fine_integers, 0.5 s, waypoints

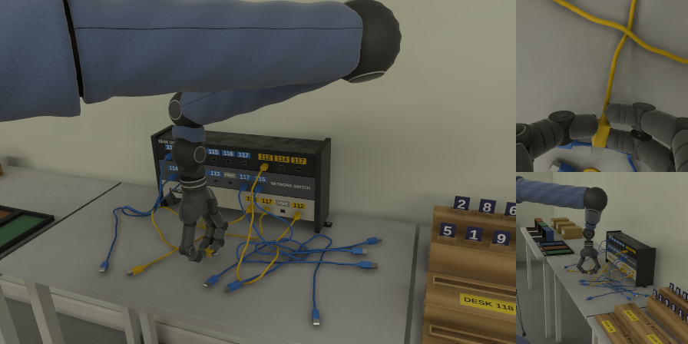R 603 -273 33, -2 -7 -100, 98 -19 0, 6, tips 0 -15 157, 15 13 158, -15 14 159. Base. Camera -197 -680 624, 87 29 -39, 30 -95 -4
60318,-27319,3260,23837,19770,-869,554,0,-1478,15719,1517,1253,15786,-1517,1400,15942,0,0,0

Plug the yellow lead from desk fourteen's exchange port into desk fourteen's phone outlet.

60333,-26137,420,23442,19333,-164,0,0,397,14507,1517,-139,15025,-1517,-423,14956,14,-3,2
